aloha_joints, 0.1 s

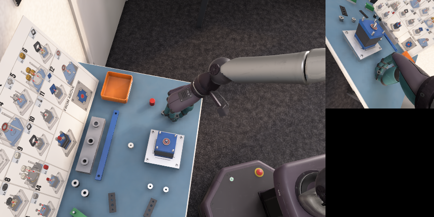R joints 82 33 29 104 33 33 -89, 389 -346 17, 0 1 -100, 100 5 0, 7, tips 15 36 124, 24 58 126, 7 59 126, -10 43 57, -22 42 51. Torso joints 610. Base. Camera 584 14 925, -15 -40 -91, -97 24 6
[1.439, 0.579, 0.510, 1.818, 0.582, 0.568, -1.553, 0.08, 0.015, 0.036, 0.124, 0.024, 0.058, 0.126, 0.007, 0.059, 0.126, -0.010, 0.043, 0.057, -0.022, 0.042, 0.051, 0.610, 0.000, 0.000, 0.000]

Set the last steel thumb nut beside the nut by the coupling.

[1.438, 0.582, 0.510, 1.819, 0.581, 0.564, -1.554, 0.07, 0.015, 0.035, 0.124, 0.023, 0.059, 0.126, 0.005, 0.060, 0.125, -0.010, 0.043, 0.056, -0.022, 0.042, 0.050, 0.610, 0.000, 0.000, 0.000]
